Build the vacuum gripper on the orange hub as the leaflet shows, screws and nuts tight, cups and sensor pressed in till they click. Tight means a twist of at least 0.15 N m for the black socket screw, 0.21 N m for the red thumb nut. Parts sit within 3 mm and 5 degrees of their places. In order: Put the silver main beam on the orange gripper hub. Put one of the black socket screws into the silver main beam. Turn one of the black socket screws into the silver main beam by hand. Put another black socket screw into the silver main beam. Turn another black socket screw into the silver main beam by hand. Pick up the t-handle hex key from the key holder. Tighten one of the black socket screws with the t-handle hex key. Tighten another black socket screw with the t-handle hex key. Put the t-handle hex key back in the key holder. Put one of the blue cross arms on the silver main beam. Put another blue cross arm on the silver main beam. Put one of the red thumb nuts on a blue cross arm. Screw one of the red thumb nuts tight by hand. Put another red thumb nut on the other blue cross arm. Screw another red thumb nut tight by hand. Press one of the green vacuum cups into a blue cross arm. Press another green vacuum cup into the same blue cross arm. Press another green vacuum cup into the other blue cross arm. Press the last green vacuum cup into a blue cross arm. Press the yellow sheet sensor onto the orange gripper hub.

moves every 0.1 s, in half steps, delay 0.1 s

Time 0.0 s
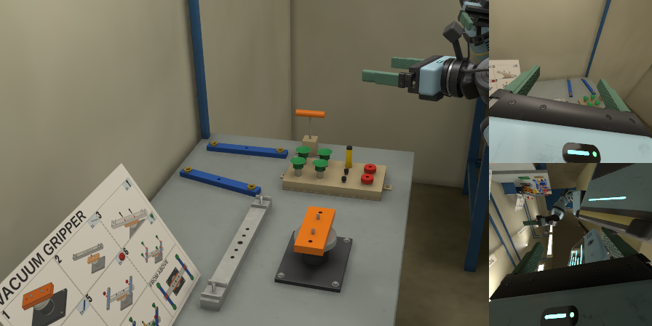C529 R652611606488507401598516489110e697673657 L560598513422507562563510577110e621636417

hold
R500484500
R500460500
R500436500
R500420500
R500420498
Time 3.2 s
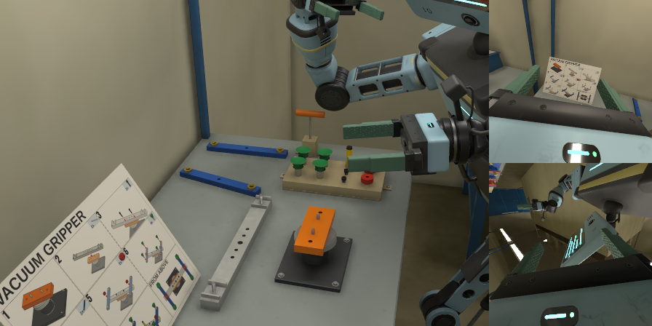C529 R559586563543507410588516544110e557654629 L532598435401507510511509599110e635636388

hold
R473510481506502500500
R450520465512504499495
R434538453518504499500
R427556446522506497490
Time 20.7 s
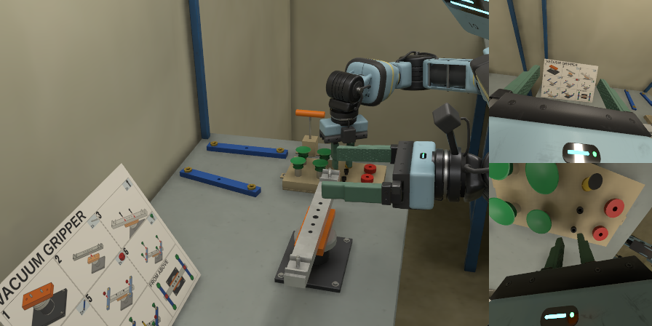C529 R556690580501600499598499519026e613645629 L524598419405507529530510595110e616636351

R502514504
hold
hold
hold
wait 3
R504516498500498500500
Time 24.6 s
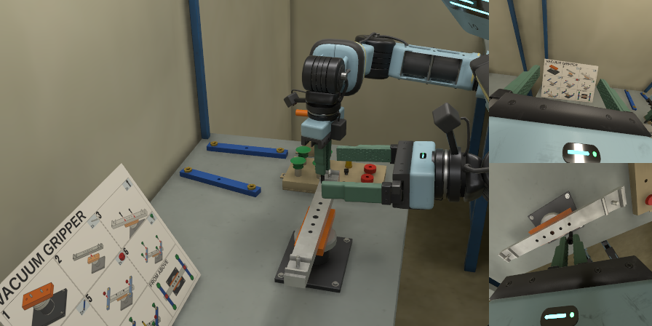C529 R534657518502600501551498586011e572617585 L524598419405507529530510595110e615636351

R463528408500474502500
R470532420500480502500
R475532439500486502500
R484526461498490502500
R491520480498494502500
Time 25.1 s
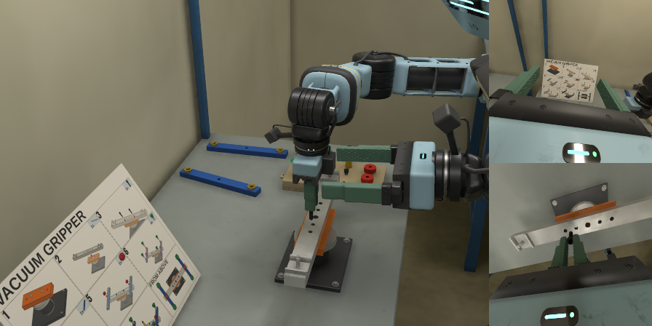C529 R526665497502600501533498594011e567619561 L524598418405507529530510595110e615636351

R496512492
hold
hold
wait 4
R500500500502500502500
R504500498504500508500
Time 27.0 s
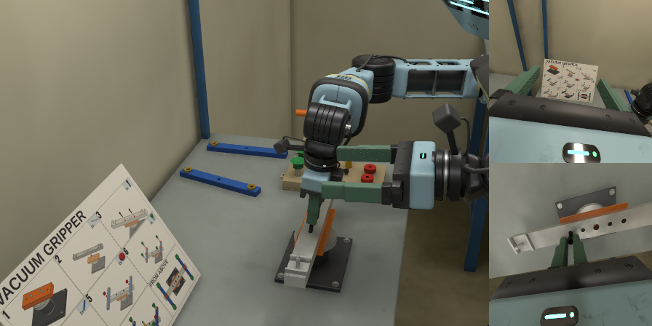C529 R527670495491599504532499595011e567621560 L524598419405507529530510595110e615636351

R500510500
R500512500
R500512500
R500510500
R500510500
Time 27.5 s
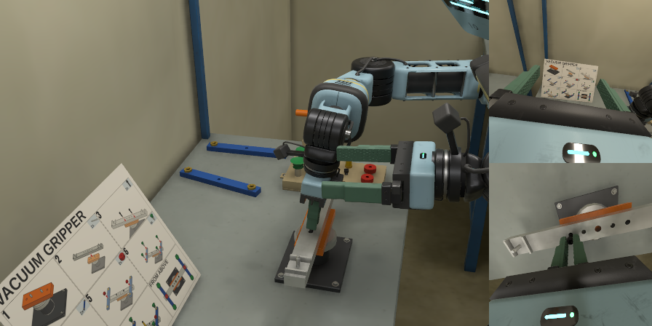C529 R526673495491599504532499595011e567623560 L524598419405507529530510595110e615636351

R500512500
hold
hold
hold
R502500500494544502500
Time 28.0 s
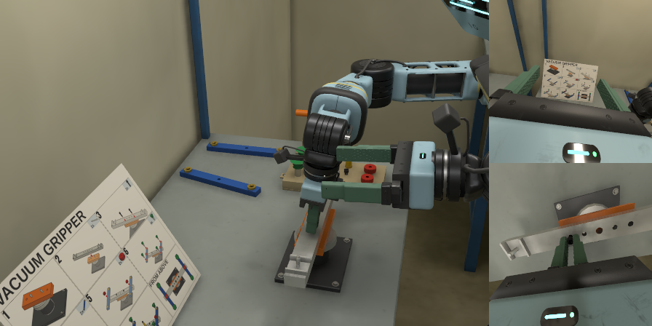C529 R526676495491599504532499595011e567624560 L524598419405507529530510595110e615636351

R502500500490590503500
R500500498490606503500
R500500498490606503500
R502500500488608503500
R502500500488608505500
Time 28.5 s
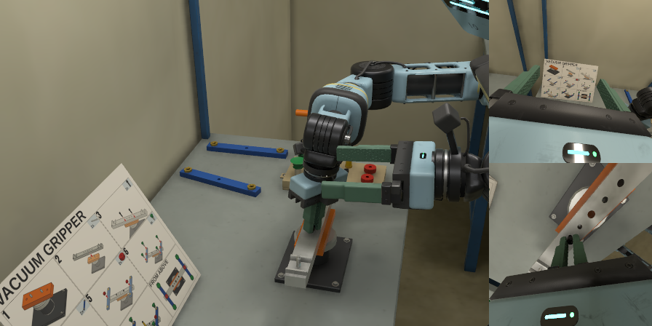C529 R526676495490599505587506549011e567625560 L524598419405507529530510595110e615636351

R500500500490606505500
R500500498488606503500
R500500498488608503500
R502500500488608503500
R502500500488608503500
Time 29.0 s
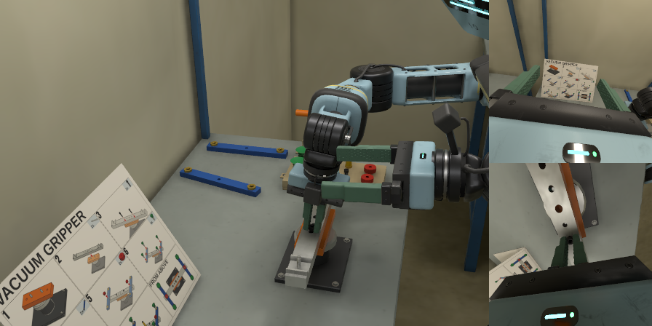C529 R526676495490599505587511452011e567627560 L524598419405507529530510595110e615636351

R502500498488608503500
R502500498490608503500
R502500498490606503500
R502500498488606503500
R502500498488608503500
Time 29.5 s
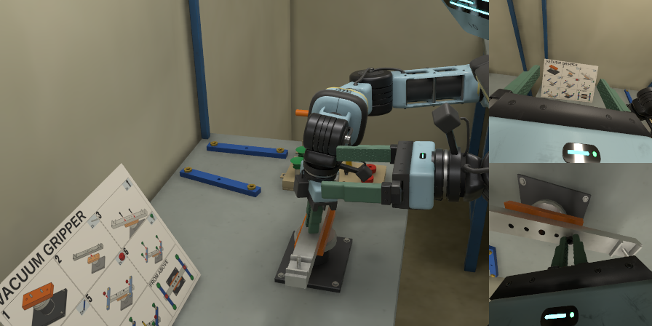C529 R526676495490599505504505400011e567629559 L524598419405507529530510595110e615636351

R502500498488608503500
R502500498488608503500
R502500498488608503500
R500500498490606503500
R500500498490606503500
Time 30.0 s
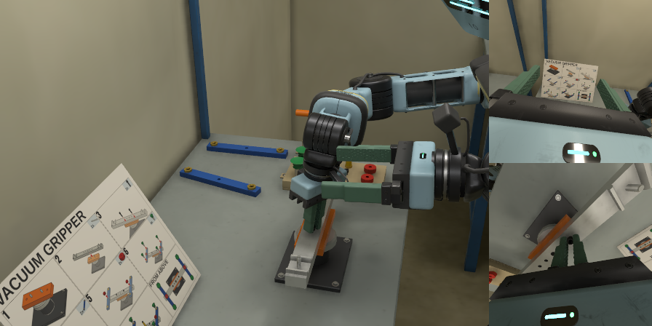C529 R526676495491599504417495444011e568633559 L524598419405507529530510595110e615636351

R500500498490600503500
R500500498492562504500
R500500500496522502500
hold
hold
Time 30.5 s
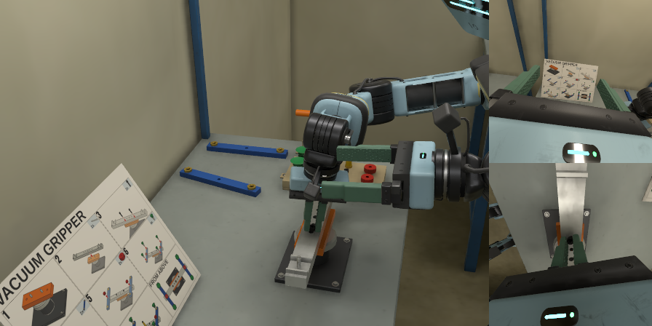C529 R526676495491599504401490509011e568635558 L524598419405507529530510595110e615636351

R500500500500500500511
hold
hold
hold
R500500500502492500500
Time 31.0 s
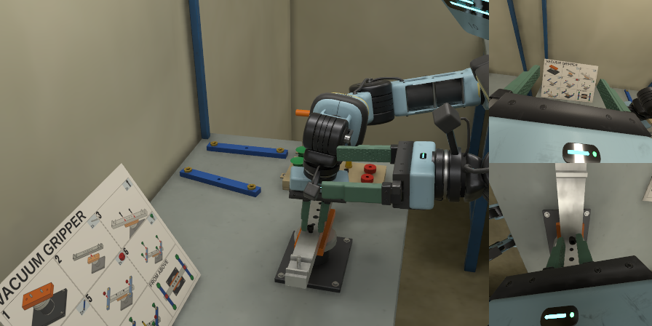C529 R526676495491599504401490509022e568635558 L524598419405507529530510595110e616636351

R500502500504456498500
R500502500508416496500
R500500500510398497500
R500498500512394497500
R500500500512392497500
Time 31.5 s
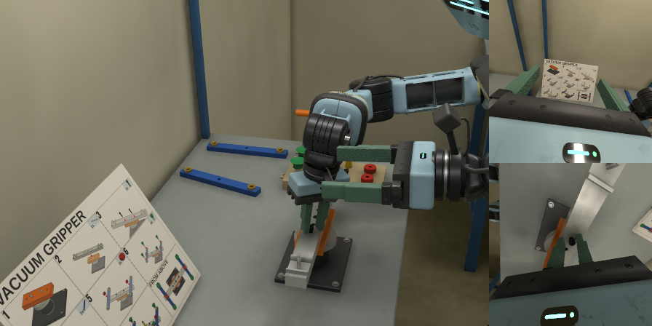C529 R526676495491599504409493458022e568633559 L524598419405507529530510595110e615636351

R500500500510392497500
R500500500510394495500
R500500500512394497500
R500500500512394497500
R500500500510392497500
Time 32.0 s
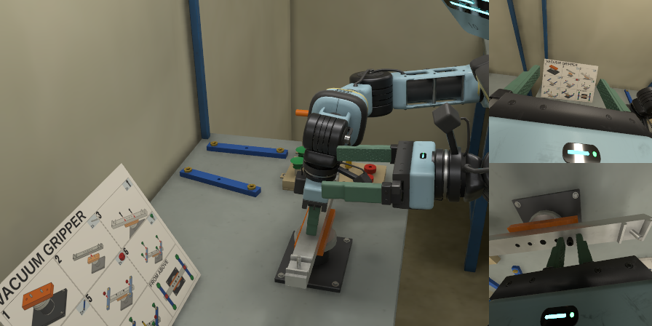C529 R526676494490599505487503401022e567630559 L524598419405507529530510595110e615636351

R500500500510392495500
R500500500512394495500
R500500500510394497500
R500500500510394497500
R500500500510394497500
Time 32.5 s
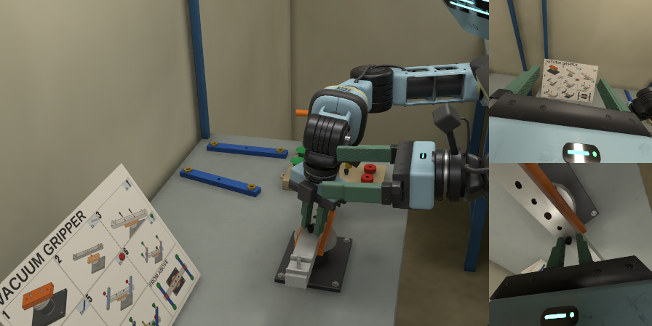C529 R526676494491599504577510437022e567627560 L524598419405507529530509595110e615636351

R500500500510392497500
R500500500512392495500
R500500500512394495500
R500500500510394497500
R500500502510394497500
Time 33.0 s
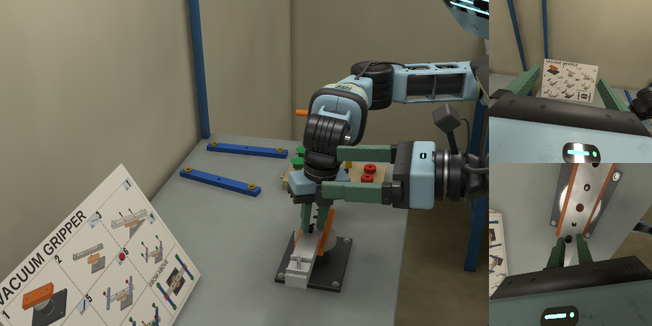C529 R527676494491599505594507532022e567625560 L524598419405507529530510595110e615636351

R500500502512394497500
R500500500512394497500
R500500498510392495500
R500500500510392495500
R500500500512394495500
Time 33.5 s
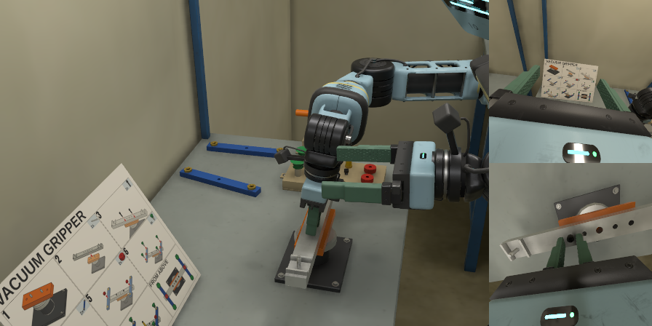C529 R527676494490599504523498597022e567623560 L524598419405507529530510595110e615636351

R500500500512394497500
R500500500510394497500
R500500502510400497500
R500500500506438498500
R500500500502478498500
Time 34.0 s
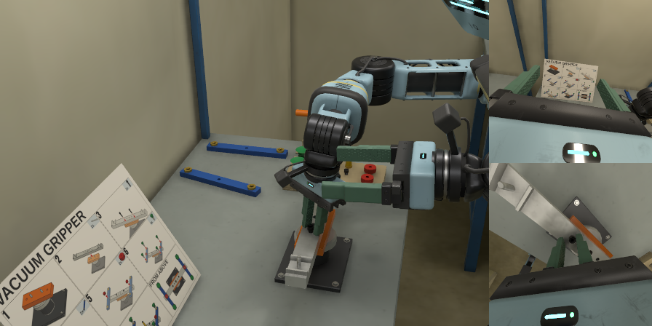C529 R527676495491599504432490572022e567622560 L524598419405507529530510595110e615636351

hold
R500500498500500500478
hold
hold
hold
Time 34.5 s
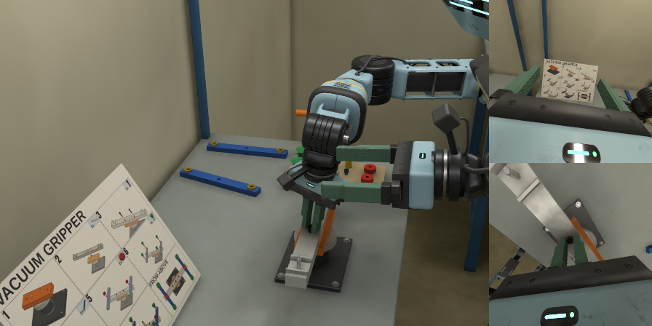C529 R526676495490599505425490565013e567622560 L524598419405507529530510595110e615636351

R506500494498508500500
R506500494496544502500
R506500494492584502500
R506500494488604503500
R506500494488608503500
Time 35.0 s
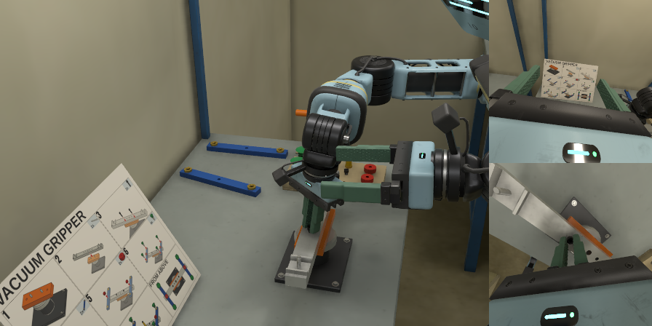C529 R526676495491599505450491586012e567622560 L524598419405507529530510595110e615636351

R506500494488608503500
R506500494488608503500
R506502496486608503500
R506502496486608503500
R506502496488608503500
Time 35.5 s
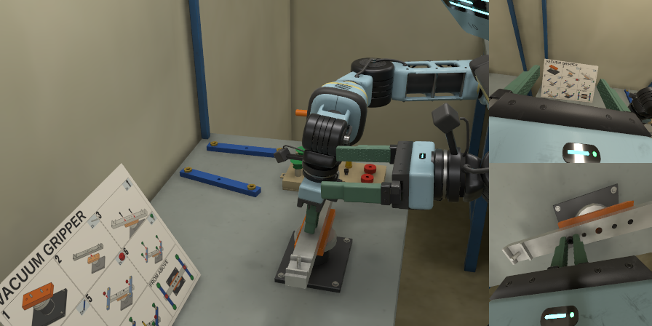C529 R526676495490599505546500589012e567623560 L524598419405507529530510595110e616636351

R506500496488610503500
R506500496486610505500
R506500498486608505500
R506500498488608503500
R506500498488608503500
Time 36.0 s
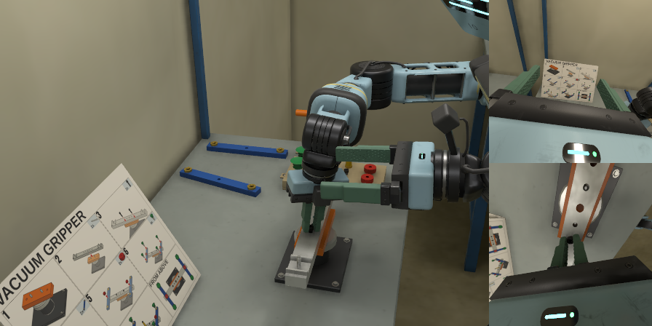C529 R526676495490599504599510507012e567625560 L524598419405507529530509595110e615636351

R508500498488608503500
R508500498488610503500
R508500498490610503500
R508500496490608503500
R510500497488608501500
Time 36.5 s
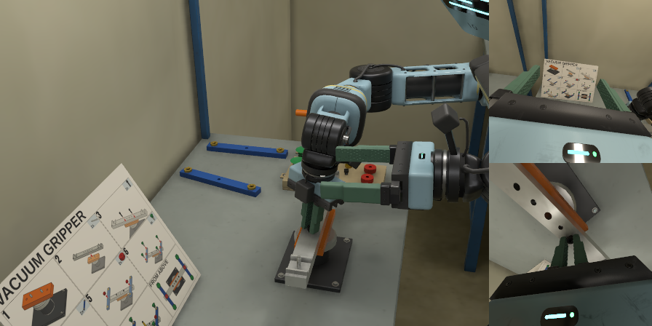C529 R525676495490599504557509419012e567627560 L524598419405507529530510595110e615636351

R510502497488608501500
R510502497488608501500
R508502496488608501500
R508502494488608501500
R508502494488608503500
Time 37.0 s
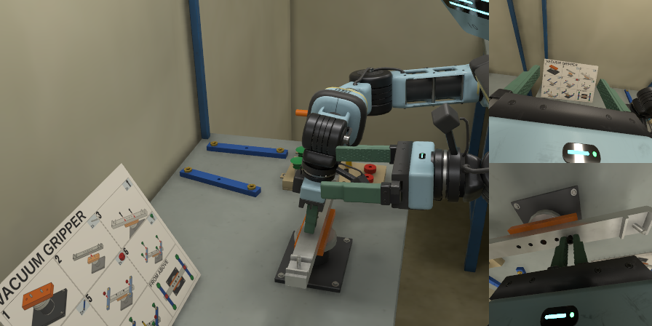C529 R525676495490599505461501408012e567629560 L524598419405507529530510595110e615636351

R508502494486608503500
R508502494486608503500
R506502494486608503500
R506502494488602503500
R506502494492564502500
